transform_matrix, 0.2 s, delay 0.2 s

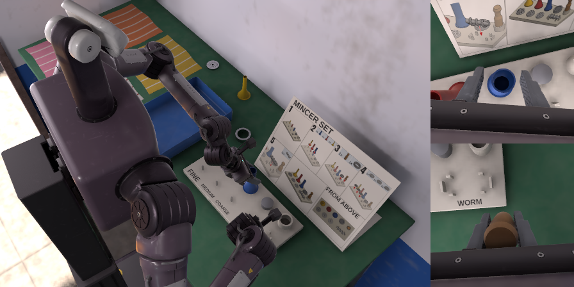R 316 -251 132, 34 4 -94, 11 -99 0, 32. L 453 -29 101, 57 -13 -81, -22 -98 0, 52. Base. Camera -35 -603 1267, 31 51 -80, 85 -53 -1
right matrix: 0.936 0.107 0.335 0.316 0.100 -0.994 0.038 -0.251 0.337 -0.003 -0.941 0.132; gripper: 0.032
left matrix: 0.795 -0.217 0.566 0.453 -0.177 -0.976 -0.125 -0.029 0.580 0.000 -0.815 0.101; gripper: 0.052
base: 0.000 0.000 0.000

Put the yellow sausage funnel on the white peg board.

right matrix: 0.936 0.107 0.335 0.315 0.100 -0.994 0.037 -0.251 0.337 -0.001 -0.942 0.133; gripper: 0.026
left matrix: 0.795 -0.217 0.566 0.419 -0.177 -0.976 -0.126 -0.014 0.580 0.000 -0.815 0.152; gripper: 0.055
